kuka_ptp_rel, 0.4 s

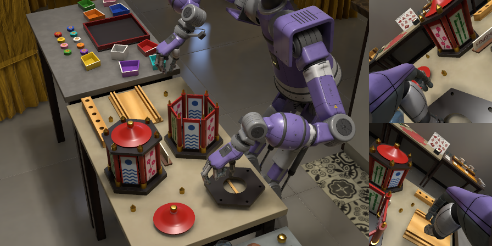R joints 139 42 -113 135 60 -77 99, 439 -97 195, 3 -1 -100, 100 -2 3, 9, tips 13 37 124, 21 62 126, 4 59 126, -10 40 66. L joints 18 50 9 117 47 -71 10, 447 356 45, 0 0 -100, -100 9 0, 65, tips 15 -7 124, 24 -87 126, 7 -87 125, -10 -40 66. Torso joints 446. Base. Camera 1036 1502 1270, -30 -73 -61, -92 39 -2

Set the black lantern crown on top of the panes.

R: PTP_REL {A1 2.27, A2 13.17, A3 -1.98, A4 0.88, A5 2.81, A6 13.22, A7 -25.95}
R: GRIP(8.8)
L: PTP_REL {A1 0.55, A2 -2.10, A3 -1.91, A4 -0.40, A5 -5.50, A6 -0.44, A7 4.45}
L: GRIP(64.7)
